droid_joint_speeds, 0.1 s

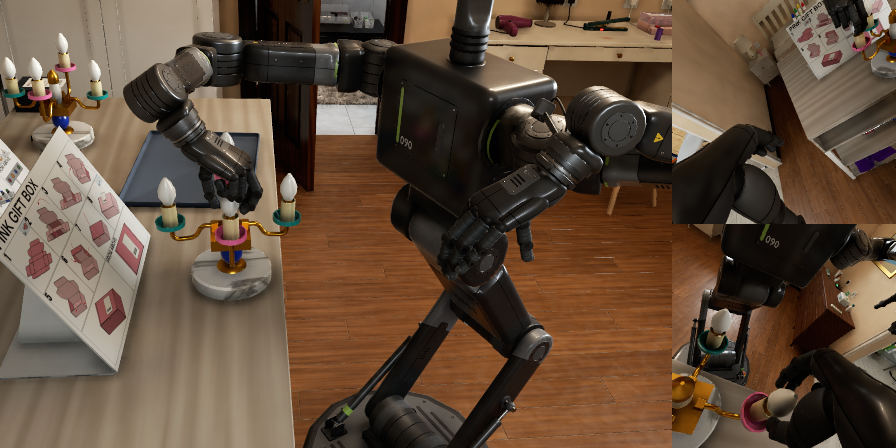R joints 94 25 -85 77 129 -98 -85, 419 -71 1101, -2 -3 -100, -80 60 0, 35, tips 15 22 124, 24 71 125, 6 72 125, -10 41 66, -22 39 60. L joints 69 120 -39 140 117 -64 9, 237 343 1182, 0 0 -100, -94 33 -1, 96, tips 15 12 123, 21 -106 124, 4 -106 125, -13 -107 122, -28 -104 102. Torso joints 356. Base. Camera 799 811 1652, -48 -70 -52, -84 54 5

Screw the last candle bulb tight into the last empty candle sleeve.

[0.00, -0.01, 0.00, -0.02, 0.00, 0.00, 0.00, 0.64, 0.000, 0.000, 0.000, 0.000, 0.000, 0.000, 0.000, 0.000, 0.000, 0.000, 0.000, 0.000, 0.000, 0.000, 0.000, 0.00, 0.00, -0.01, -0.01, 0.00, 0.00, -0.01, 0.00, 0.000, 0.000, 0.000, 0.000, 0.000, 0.000, 0.000, 0.000, 0.000, 0.000, 0.000, 0.000, 0.000, 0.000, 0.000, 0.000, 0.000, 0.000, 0.00]
